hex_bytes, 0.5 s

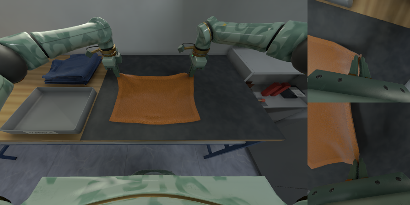R 205 378 456, -1 100 4, 0 -4 100, 4. L -198 377 456, 1 100 4, -1 -4 100, 6. Base. Head 0 55. Camera 473, 0 82 57, 100 0 0

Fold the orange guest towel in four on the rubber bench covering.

7D76676A3800800800FB47E466369B7F5804800EEA800800800800800
